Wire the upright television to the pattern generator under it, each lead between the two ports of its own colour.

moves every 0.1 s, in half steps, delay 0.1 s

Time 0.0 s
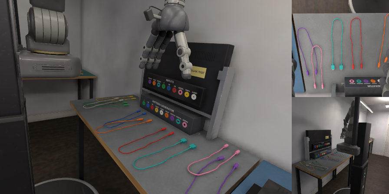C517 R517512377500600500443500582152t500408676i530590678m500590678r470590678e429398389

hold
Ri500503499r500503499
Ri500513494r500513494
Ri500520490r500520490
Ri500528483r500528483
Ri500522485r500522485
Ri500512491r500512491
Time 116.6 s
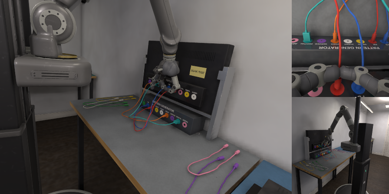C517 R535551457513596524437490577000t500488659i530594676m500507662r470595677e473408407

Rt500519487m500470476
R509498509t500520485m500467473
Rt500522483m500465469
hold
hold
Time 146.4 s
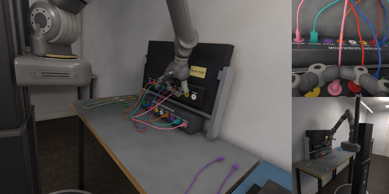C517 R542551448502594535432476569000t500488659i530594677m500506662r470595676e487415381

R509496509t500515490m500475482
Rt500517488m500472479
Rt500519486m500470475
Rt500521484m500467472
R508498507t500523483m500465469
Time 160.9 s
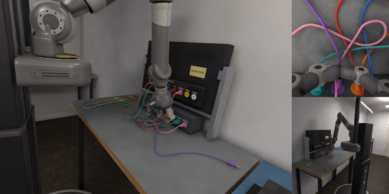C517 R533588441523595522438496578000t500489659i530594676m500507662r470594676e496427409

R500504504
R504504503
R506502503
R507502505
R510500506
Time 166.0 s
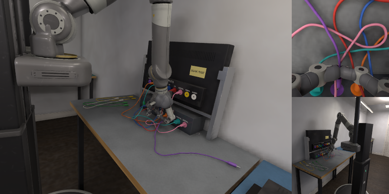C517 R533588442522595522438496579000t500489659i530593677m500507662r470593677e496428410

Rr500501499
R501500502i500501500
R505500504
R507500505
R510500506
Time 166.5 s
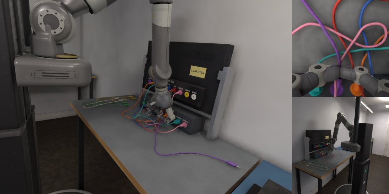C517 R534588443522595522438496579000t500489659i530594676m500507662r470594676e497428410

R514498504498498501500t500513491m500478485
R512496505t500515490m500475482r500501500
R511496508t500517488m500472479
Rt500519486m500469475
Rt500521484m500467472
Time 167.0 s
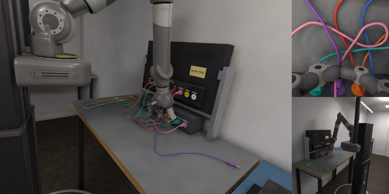C517 R534588442521595521438496578000t500489659i530594677m500507662r470595676e497428409

R508500510t500523483m500464469
R502500503
R497498499
R493500499502500499500
R494504501501502497500
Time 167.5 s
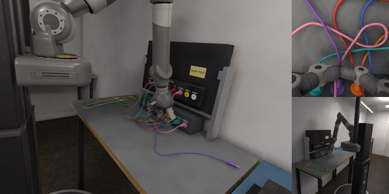C517 R534588442522595522438496578000t500489659i530594677m500507662r470595676e496427410

R496504500t500520485i500498501m500468474r500498501
Rt500517488i500494502m500472479r500494502
Rt500514490i500494502m500477483r500493503
Rt500512492i500497501m500480486r500496501
Ri500502499r500501500
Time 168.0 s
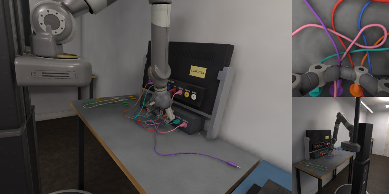C517 R533589442523595521438497579000t500489659i530589678m500507662r470590678e496428411

Ri500504499r500503499
Rr500504498
Ri500503499
Rr500502499
R498502501
hold
R501502502r500501500
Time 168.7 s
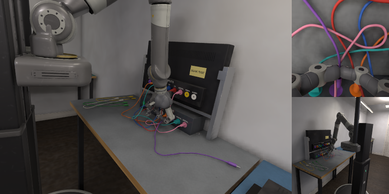C517 R533589442523595521438497579000t500489659i530594677m500507662r470594676e496428412

R506500503
R507500505
R511498503501498502500
R515494503499498503500t500513491m500478485
Rt500515490m500475482
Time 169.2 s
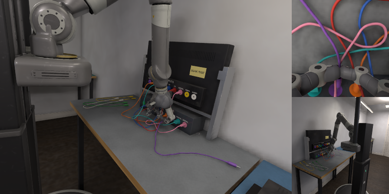C517 R534589443522595521438496578000t500489659i530594677m500507662r470595676e497428410

Rt500517488m500472479
R509498509t500519486m500469475
Rt500521484m500467472
R508498507t500523482m500464468
R502498503m500464469
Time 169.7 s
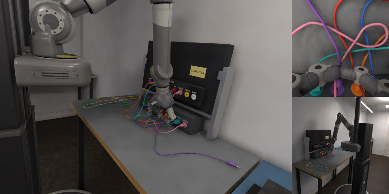C517 R534588442521596521438496578000t500489659i530594677m500507662r470595676e497428410

R497500499501500497500
R495502498
R496504497502502499500
R496502497t500520485i500499500m500468474r500498501
Rt500517488i500495502m500472479r500494502
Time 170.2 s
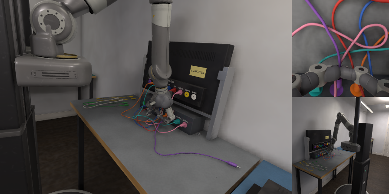C517 R533589442522595522439496579000t500489659i530594677m500507662r470595676e496428410

Rt500514490i500494502m500477483
Rt500512492i500497501m500480486
Ri500501500r500501500
Ri500504499r500503499
Rr500504499
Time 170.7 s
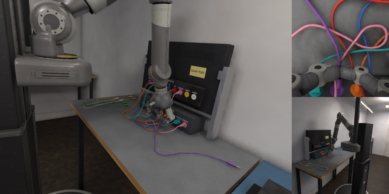C517 R533588442522595522439496579000t500489659i530591678m500507662r470591678e496428410

R501498497i500502499r500503499
Ri500502499
R503498501
R504500503
R505502504
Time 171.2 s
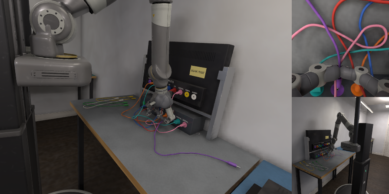C517 R534588442522595522439496579000t500489659i530594677m500507662r470594677e496427410

R507502505
R510498506500498500500
R510496506
Rt500513491m500478485r500501499
Rt500515489m500475481
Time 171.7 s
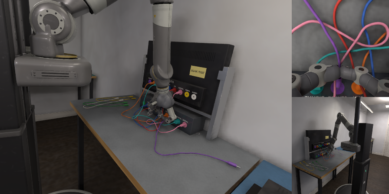C517 R535588443522595522438496578000t500489659i530594677m500507662r470594677e497428410

Rt500517488m500472479
Rt500519486m500469475
R505500504t500522483m500465470
R512500509498498501500t500523482m500464468
R517498514498496501500m500464469
R520498516500496500500
R524498519
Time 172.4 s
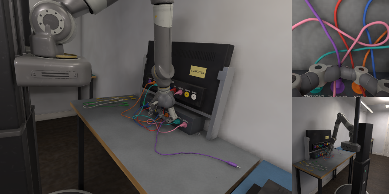C517 R537588444521596521437497577000t500489659i530594677m500507662r470595676e498429409

R518500515
R516498516
hold
hold
R508500510
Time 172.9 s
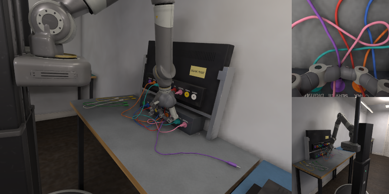C517 R537588444520596521437497577000t500489659i530594677m500507662r470595676e498429409

R500500504
R496500500500498500500
R493500495
hold
Rt500520485i500498500m500468474r500498501
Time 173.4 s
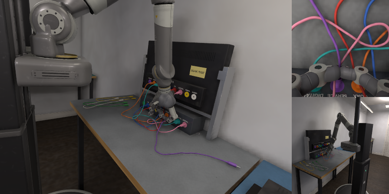C517 R537588444521595522436497577000t500489659i530594677m500507662r470595676e497428409

Rt500519486i500499500m500470476
Rt500521484m500467472r500499501
Ri500502499m500466471r500501500
Rt500515488i500509496m500475479r500509496
Rt500502495i500521489m500494492r500519490
Rt500493499i500523486m500508497r500527482
Rt500492499i500519487m500511498r500522484
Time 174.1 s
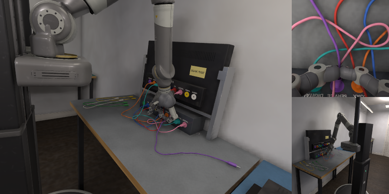C517 R537588444521595522436497577000t500487657i530611668m500508659r470611668e497428409

Rt500492500i500514489m500511500r500516486
Rt500496500m500506501r500507494
Rm500501501r500502498
hold
R500498500r500499501
R500494500
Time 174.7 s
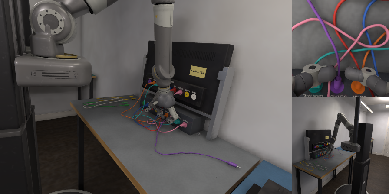C517 R536588444521595521436497577013t500481657i530624657m500517660r470625656e497428409

R491480491
R478462480
R465444469499500498500
R457430464496500497500
R465416474492500493500
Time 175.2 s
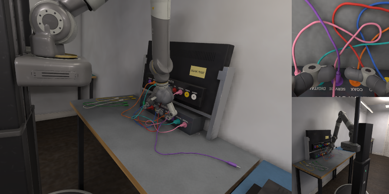C517 R532580440521595521436497577013t500480657i530624657m500517660r470625657e491421405

R476404486488500491500
R483398494484500488500
R484396493483502489500
R487398493483502489500e382452497
R490406494484500488500
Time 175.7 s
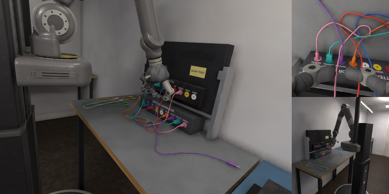C517 R525554435530595511436512576013t500480657i530624657m500517660r470625657e461401407

R494426494488500491500
R495448496490502494500
R499472498494502497500
hold
hold
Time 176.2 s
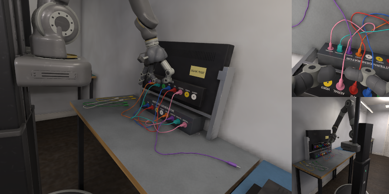C517 R523536433537593502438524575013t500480657i530624657m500517660r470625657e443395401

hold
R484506525501500502500t500498501m500502500
R466512551503500505500
R454516569503500505500t500498500m500502500
R448518579506500506500t500499500
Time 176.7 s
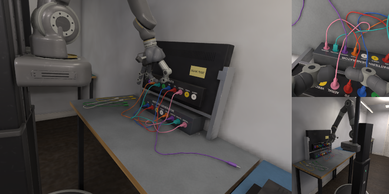C517 R519537439536593502438522575015t500479658i530624657m500518660r470625657e443395403

R444518584508498507500
R444518581507498508500
R444518581507498508500
R444520584507500508500
R445522583508500507500
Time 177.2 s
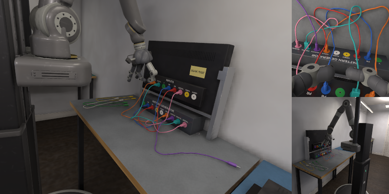C517 R503543464530595508436514576017t500479658i530624657m500519660r470625657e444398414

R446528580508498507500
R447536577507498508500
R449542576507498508500
R450546575508498507500
R451550573508500507500
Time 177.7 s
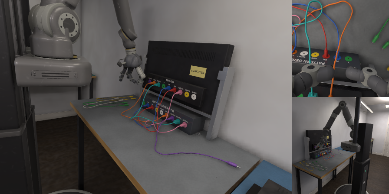C517 R488553486523596514435505576017t500479658i530624657m500519660r470625657e446405430

R452552570508500507500
R453552572508498507500
R453552572508498507500
R452552570508498507500
R452552570508498507500
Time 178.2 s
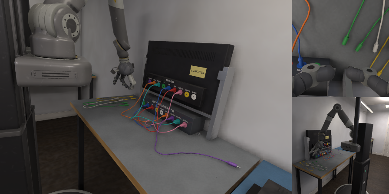C517 R474567506517596520435496576017t500479658i530624657m500519660r470625657e445416448

R455552571508500507500
R457550567507500508500
R460544559506498506500
R471532543506498503500
R482520529
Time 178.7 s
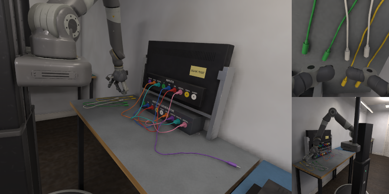C517 R463580523512596525435489575017t500479658i530624657m500519660r470625657e444427459

R490508515504500503500
R497502504
hold
hold
hold
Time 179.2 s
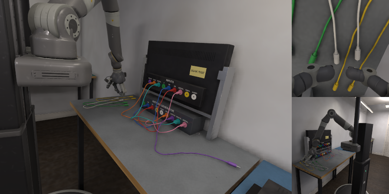C517 R460583527510596527435486575017t500479658i530624657m500519660r470625657e443430462

R502500499
hold
R501500497
hold
hold
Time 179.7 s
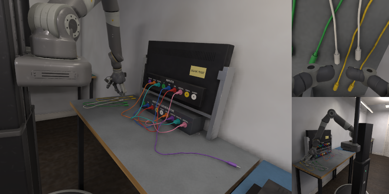C517 R460583527510596527435486575017t500479658i530624657m500519660r470625657e444430462

hold
R497514495500492500500
R493532492500486500500
R491544489500482500500
R490546490500482500500
R494540494500490500500
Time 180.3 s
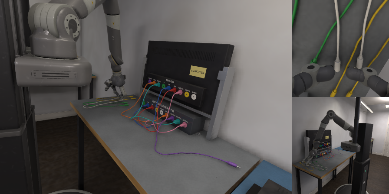C517 R459590525507596528427486567017t500479658i530624657m500519660r470625657e446435465

R499532498500496500500
R499522498
R499514498
R500508500
hold
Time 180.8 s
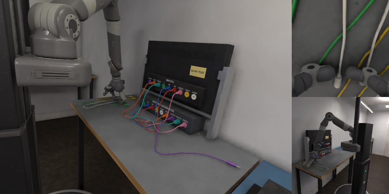C517 R458597525507596528425486565017t500479657i530624657m500519660r470625657e445439468

hold
hold
Rt500505501m500495500
hold
Rm500495500
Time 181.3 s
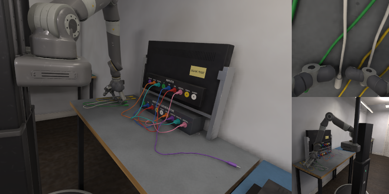C517 R458597525507596528425487565011t500481658i530624657m500516660r470625657e445439468

Rt500505500m500495500
Rm500495500
Rt500504500m500495500
Rt500500499m500495500
Rm500495500
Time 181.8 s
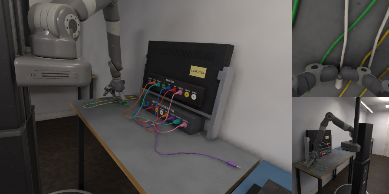C517 R458597525507596528425487565002t500484658i530624657m500510660r470625657e445439468

R497504502m500495500
Rt500502499m500497498r500499501
Rt500510495i500495504m500487491r500495504
Rt500518490i500493506m500477482r500493506
R498502501t500522486i500492506m500470474r500492506
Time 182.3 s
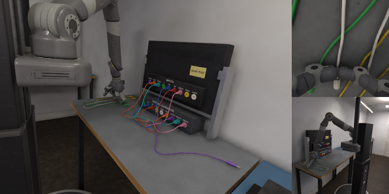C517 R458597525507596528425487565000t500484657i530622659m500505659r470622659e445440468

Rt500522486i500492506r500492506
R498496501i500492506m500469474r500492506
R497484502i500492505r500492505
R498468501t500520487i500492505m500470476r500492505
R500454500t500518489i500492505m500474480r500492505
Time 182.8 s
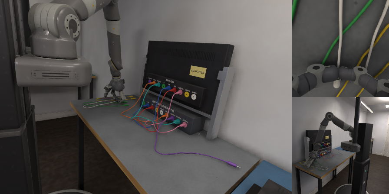C517 R458595525506596528425486565000t500487657i530610668m500505660r470610668e445438467

R502450499t500517489i500492505m500475481r500492505
R502454499i500492505m500474480r500492505
R500466500500500500500t500518488i500491504m500473479r500491504
Rr500493503
Rt500519488i500495502m500472478
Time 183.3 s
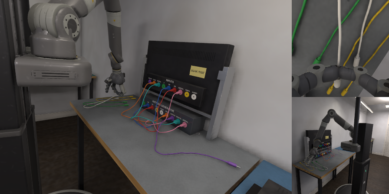C517 R458583525506596528425486565000t500487658i530596675m500505660r470596675e447429460

Rt500519487m500471477
hold
Rt500520486m500470475
Rm500469475
R498498501t500521485m500469474
Rm500468473
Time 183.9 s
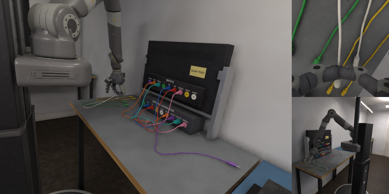C517 R458584525506596528425486565000t500487658i530594676m500505661r470595676e447430460

hold
Rt500522484m500467472
hold
R499496498m500466471
R494476490
R487450480
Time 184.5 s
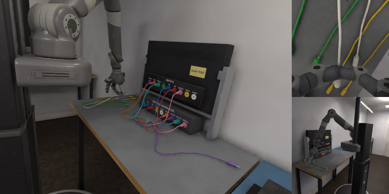C517 R458583525506596528425486565000t500487658i530594676m500505661r470595676e447428459

R480424472
R477408467
R477404462500502500500e478428423
R484406454
R498416439500502500500
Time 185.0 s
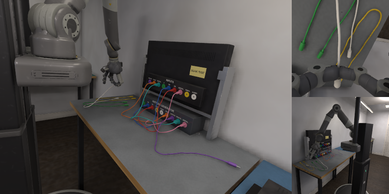C517 R453563517507595529425486565000t500487658i530594676m500505661r470595676e443413444

R518430426500504500500
R537450418500506500500
R551468415500506500500
R560486414501506502500
R564496414501506502500e514486442
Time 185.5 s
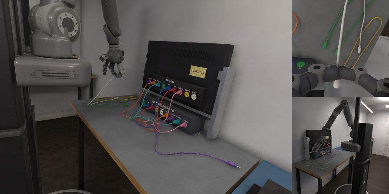C517 R459545497509595530428485568000t500487658i530594676m500505661r470595676e442399420

R566498418500506500500e507488450
R562498422500506500500e507490455
R565498427500506500500e509492458
R567496431502506499500e510494460
R571492433502506499500e509494463
